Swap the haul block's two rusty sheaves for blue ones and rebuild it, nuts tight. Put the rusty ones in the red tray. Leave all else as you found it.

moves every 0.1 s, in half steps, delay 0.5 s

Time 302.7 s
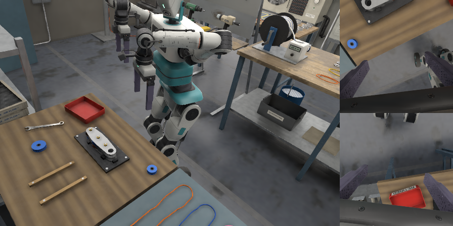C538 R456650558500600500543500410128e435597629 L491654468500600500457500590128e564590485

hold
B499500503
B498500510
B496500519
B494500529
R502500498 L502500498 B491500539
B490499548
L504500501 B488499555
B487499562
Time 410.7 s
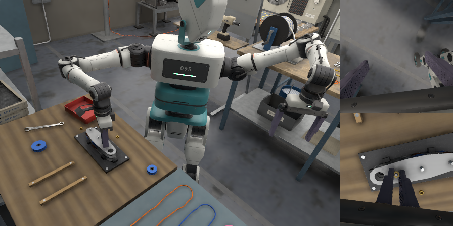C538 R454697440500600500435500576012e407640498 L634654425500600500401500511128e659590496

R500500500500390502500
R500500500500390500500e497496503
R500500500500390500500
R500500500500390500500
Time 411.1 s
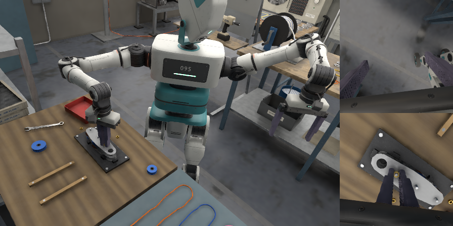C538 R454697440500600500401500513012e408640497 L634654425500600500401500511128e659590496

R500500500500390500500
R500500500500390500500
R498500500500390500500e500494500
R498500500500390500500
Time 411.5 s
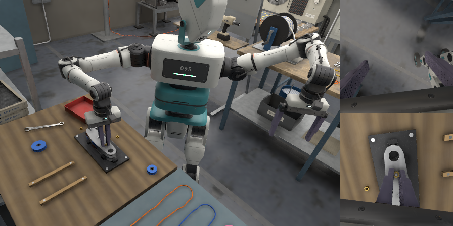C538 R454697440500600500431500428012e407640497 L634654425500600500401500511128e659590496

R498500500500390502500
R498500500500390502500
R498500500500390500500
R498500500500392500500
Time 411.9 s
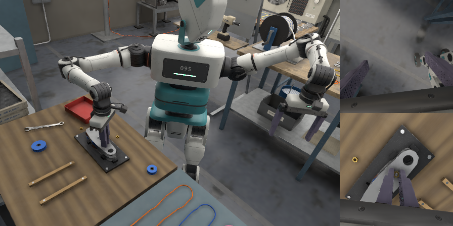C538 R454697440500600500507500400012e407640497 L634654425500600500401500511128e659590496

R500500500500392502500
R500500500500390502500e498494502
R500500500500388500500
R500500500500390500500
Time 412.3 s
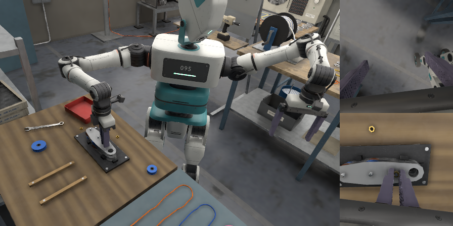C538 R454697440500600500579500438012e407640498 L634654425500600500401500511128e659590496

R500500500500398500510
R500500500500436500507
R500500500500478500500
hold
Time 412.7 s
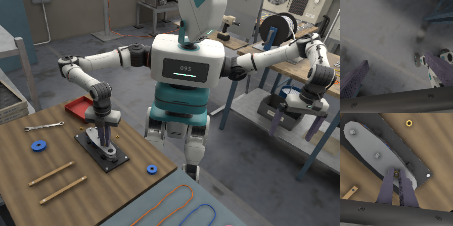C538 R454697440500600500600500506012e407639498 L634654425500600500401500511128e659590496

hold
hold
hold
hold
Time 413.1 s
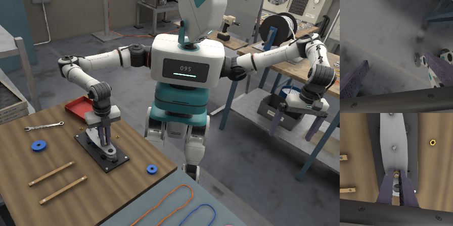C538 R454697440500600500585500553012e407639498 L634654425500600500401500511128e659590496

R500500500500526500500
R500500500500554500500
R500500500500580500500
R500500500500600500500
R500500500500608500500e500496500
R500500498500610500500
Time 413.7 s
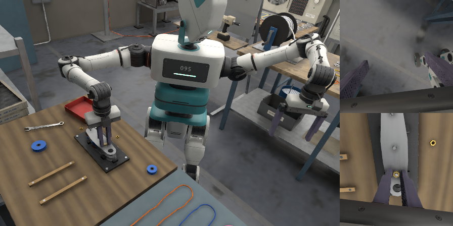C538 R454697440500600500589500546019e407639498 L634654425500600500401500511128e659590496

R500500498500610500500
R500502500500610500500
R500500500500610500500
R500498500500610500500
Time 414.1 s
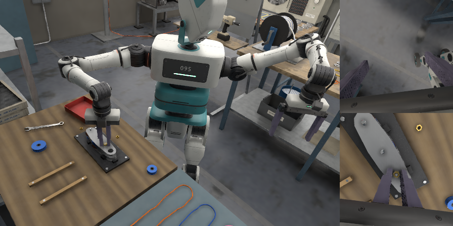C538 R454697440500600500597500478019e407639497 L634654425500600500401500511128e659590496

R500500500500610500500e498492502
R500500500500610500500
R500498500498610500500
R500500500498610498500
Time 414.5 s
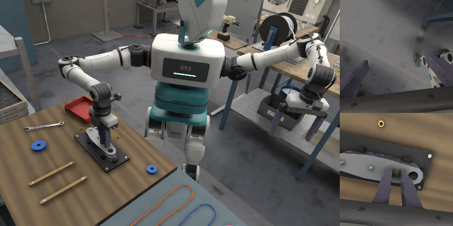C538 R454697440500600500549500413019e408640497 L634654425500600500401500511128e659590496

R500500500500610498500
R500500500500610500500
R500502500500610500500
R500500500500610500500
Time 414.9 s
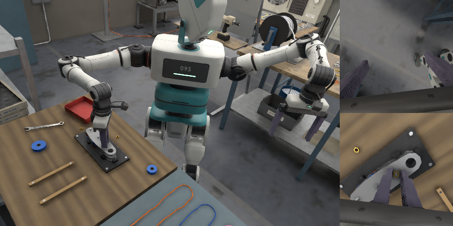C538 R454697440499600500478500402019e407639497 L634654425500600500401500511128e658590496

R500500500500610500500
R500500500500608500500
R500500500500608500500e497496503
R500500500500610500500
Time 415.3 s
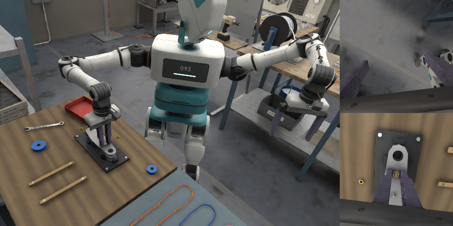C538 R454697440500600500413500451019e407640497 L634654425500600500401500511128e658590496

R500500500500610500500
R500500500500610500500
R500500500500610500500
R500500500500602500481
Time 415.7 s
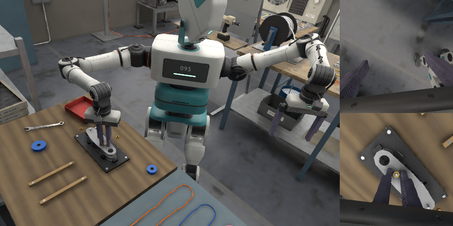C538 R454697440500600500409500541019e407640497 L634654425500600500401500511128e658590496

R500500500500560500500
R500500500500514500500
R500500500500476500500
R500500500500450500500
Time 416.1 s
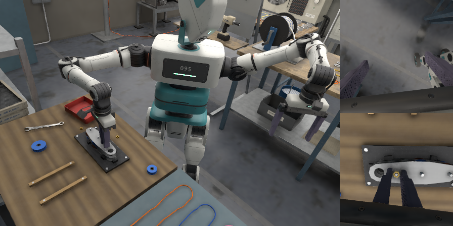C538 R454697440500600500459500591019e408641497 L634654425500600500401500511128e658590496

R500500500500424500500e500494500
R500500500500402500500
R500500500500392500500
R500500500500390500500
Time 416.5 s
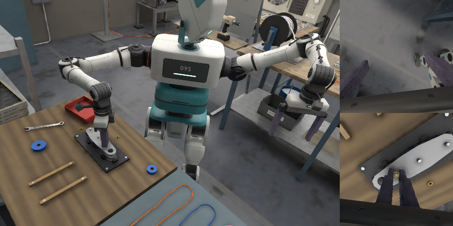C538 R454697440500600500487500599012e408641497 L634654425500600500401500511128e659590496

R500500500500390500500
R500500500500390500500
R500500500500390500500e500492498
R500500500500390500500
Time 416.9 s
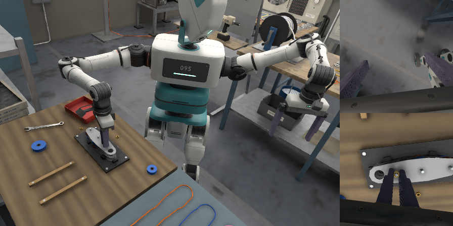C538 R454697440500600500427500569012e408640497 L634654425500600500401500511128e659590496

R500500500500392500500
R500500500500392500500
R500500500500390500500
R500500500500390502500
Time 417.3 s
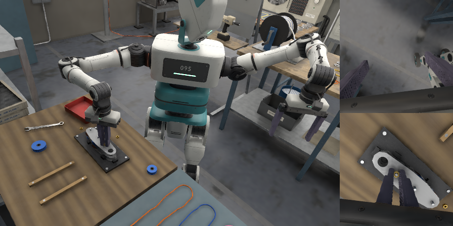C538 R454697440500600500400500502012e407640497 L634654425500600500401500511128e659590496

R500500500500390500500
R500500500500390500500
R500500500500390500500e497496503
R500500500500390500500
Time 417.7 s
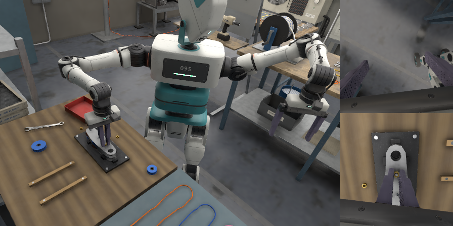C538 R454697440500600500438500421012e407640497 L634654425500600500401500511128e659590496

R500500500500390500500
R500500500500390500500
R500500500500390500500
R500500500500390500500
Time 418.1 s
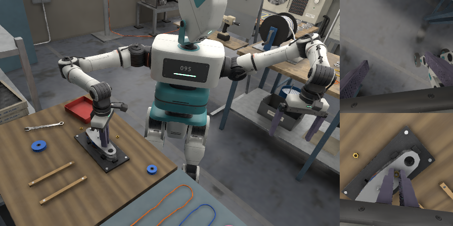C538 R454697440500600500507500400012e408640497 L634654425500600500401500511128e659590496

R500500500500390500500e497494503
R500500500500390500500
R500500500500390500500
R500500500500398500510
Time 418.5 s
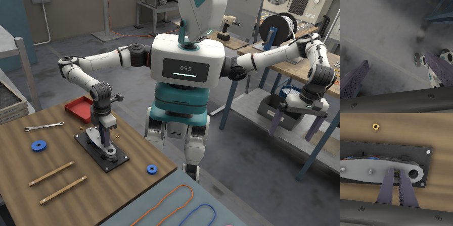C538 R454697440500600500578500438012e408640497 L634654425500600500401500511128e659590496

R500500500500436500507
hold
R500500500500496500500
hold
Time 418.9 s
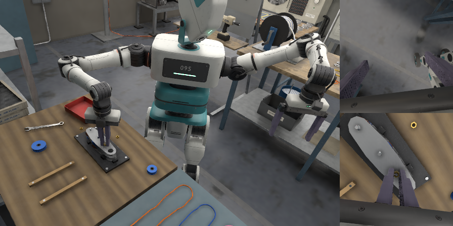C538 R454697440500600500596500527012e407639497 L634654425500600500401500511128e659590496

hold
hold
hold
R500500500500526500500
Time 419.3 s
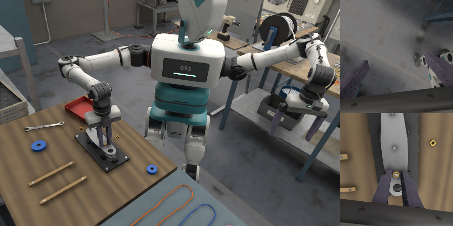C538 R454697440500600500585500553022e407639497 L634654425500600500401500511128e659590496

R500500500500556500500
R500500500500582500500
R500500500500600500500
R500500500500608500500e498492502
R500500500500610500500
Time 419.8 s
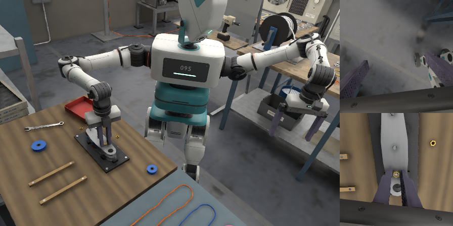C538 R454697440500600500591500541019e407639497 L634654425500600500401500511128e659590496

R500498500500610500500
R500500500500610500500
R500502500500610500500
R500500500498610500500
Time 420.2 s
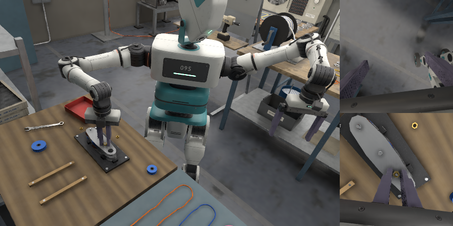C538 R454697440500600500595500467019e407639497 L634655425500600500401500511128e659590496

R500500500498610500500
R500500500500610498500
R500500500500610498500
R500500500500610500500
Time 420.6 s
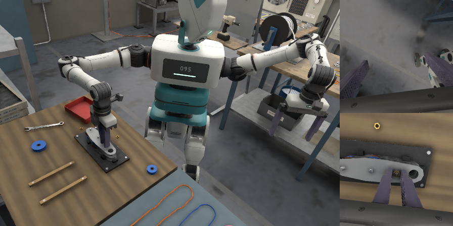C538 R454697440500600500549501413019e407639497 L634654425500600500401500511128e658590496

R500500500500610500500e500494500
R500500500500608500500
R500500500500610500500
R500500500500610500500
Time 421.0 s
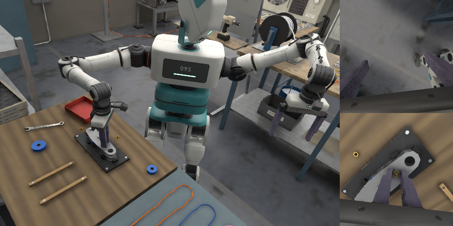C538 R454697440500600500468500405019e407640497 L634654425500600500401500511128e658590496

R500500498500610500500
R500500500500610500500
R500500500500610500500
R500500500500610500500e497496503
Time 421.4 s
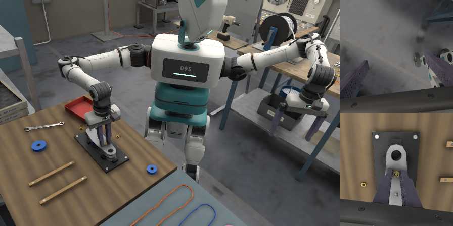C538 R454697440500600500405500470019e407640497 L634654425500600500401500511128e659590496

R500500500500610500500
R500500500500610500500
R500500500500610500500
R500500500500602500500
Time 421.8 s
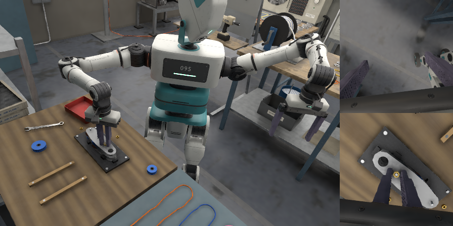C538 R454697440500600500414500550019e408640497 L634654425500600500401500511128e659590496

R500500500500562500500
R500500500500522500500
hold
R500500500500500500481
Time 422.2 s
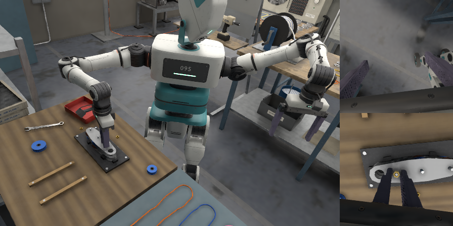C538 R454697440500600500469500595019e407640497 L634654425500600500401500511128e659590496

hold
hold
hold
R500500500500496500500
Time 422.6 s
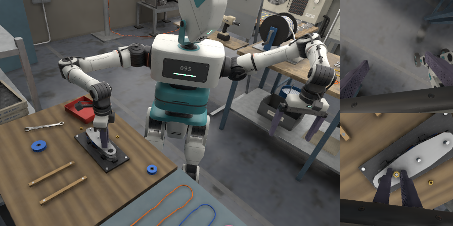C538 R454697440500600500497500600019e408640497 L634654425500600500401500511128e659590496

R500500500500478500500
R500500500500454500500
R500500500500426500500
R500500500500402500500e500496500
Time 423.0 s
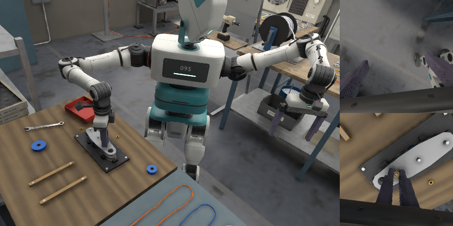C538 R454697440500600500497500600012e408640497 L634654425500600500401500511128e659590496

R500500500500392500500
R500500500500390500500
R500500500500390502500
R500500500500390502500
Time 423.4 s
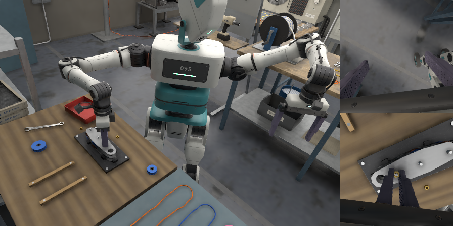C538 R454697440500600500464500593012e408641497 L634654425500600500401500511128e659590496

R500500500500390500500
R500500500500390500500e500492498
R500500500500390500500
R500500500500390500500
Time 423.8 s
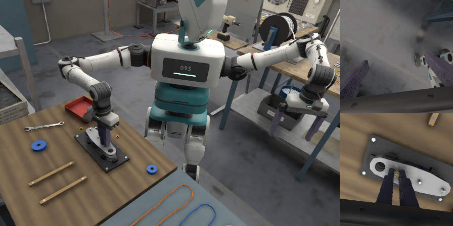C538 R454697440500600500404500527012e408640497 L634654425500600500401500511128e659590496

R500500500500392500500
R500500500500390500500
R500500500500390500500
R500500500500390500500
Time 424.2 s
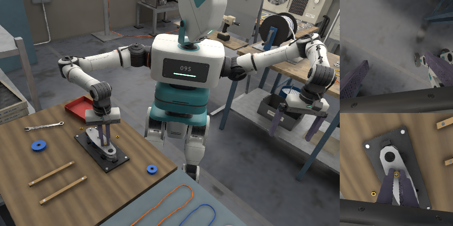C538 R454696440500600500415500447012e407639497 L634654425500600500401500511128e658590496

R500500500500390502500e500492498
R500500500500390502500
R500500500500390500500
R500500500500390500500
